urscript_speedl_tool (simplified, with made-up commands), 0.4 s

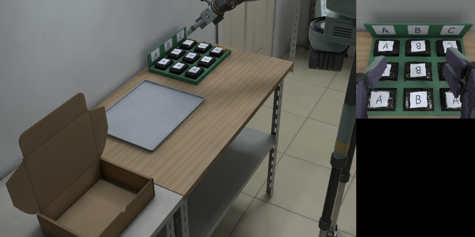R 24 824 1752, -60 70 38, 54 0 84, 84. Base. Camera 999, -3 59 81, 100 5 0

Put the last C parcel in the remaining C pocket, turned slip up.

halt
